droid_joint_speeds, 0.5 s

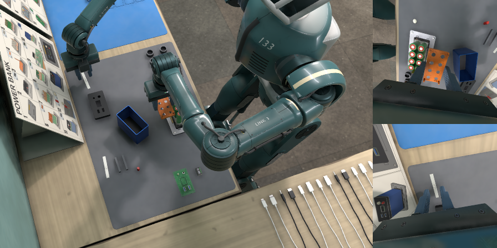R joints 94 28 -118 61 -74 70 -64, 586 -234 37, -1 -1 -100, -100 -6 1, 26. L joints 93 16 -96 104 -88 84 -2, 387 0 111, 0 0 -100, 100 1 0, 45. Torso joints 413. Base. Camera 662 723 1432, -21 -42 -88, -93 35 6

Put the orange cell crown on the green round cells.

[0.00, 0.00, 0.00, 0.00, 0.00, 0.00, 0.00, 0.76, -0.01, 0.02, -0.01, 0.21, -0.04, -0.02, 0.18, 0.68, 0.000, 0.000, 0.000, 0.000]
